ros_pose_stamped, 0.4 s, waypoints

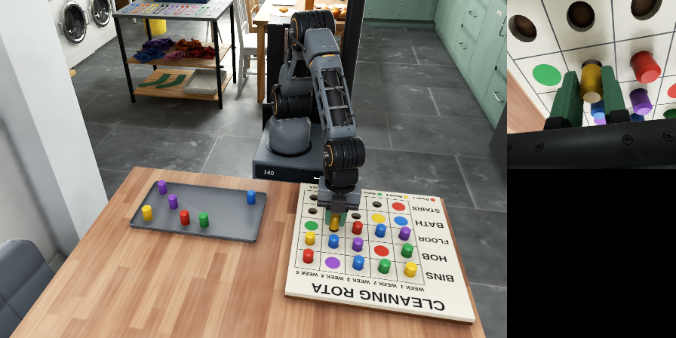R 476 170 994, 0 0 -100, -3 100 0, 23. Base. Camera 1215 131 1665, -79 -18 -59, -21 98 -1
pose: {position: {x: 0.4758, y: 0.1695, z: 0.9940}, orientation: {x: 0.013, y: -1.000, z: 0.000, w: 0.001}}
gripper: {position: 0.0227}
base: {forward: 0.0000, left: 0.0000, turn_left: 0.000}

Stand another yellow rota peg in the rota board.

pose: {position: {x: 0.4753, y: 0.1699, z: 0.9779}, orientation: {x: 0.014, y: -1.000, z: -0.001, w: 0.000}}
gripper: {position: 0.0000}
